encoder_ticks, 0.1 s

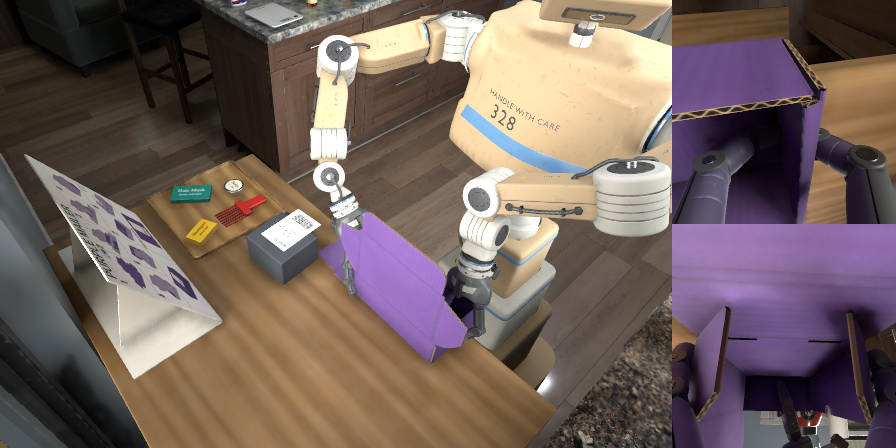R joints 89 27 -119 81 -20 27 -25, 443 -71 19, -2 71 -70, -100 -2 1, 126, tips 0 -79 143, 0 77 145. L joints 100 2 -117 91 -74 -9 88, 441 145 24, 30 18 -94, -1 98 19, 3, tips 0 13 145, 0 -7 142. Torso joints 550. Base. Camera 944 376 830, -46 -54 -71, -77 64 1
3055,2359,690,2968,1819,2359,1760,126,0,-79,143,0,77,145,3184,2076,719,3087,1210,1941,3044,3,0,13,145,0,-7,142,550,0,0,2048

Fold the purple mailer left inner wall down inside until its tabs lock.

3056,2357,690,2966,1818,2360,1761,124,0,-75,145,0,75,146,3174,2069,713,3076,1215,1940,3040,0,0,-7,135,0,18,128,550,0,0,2048
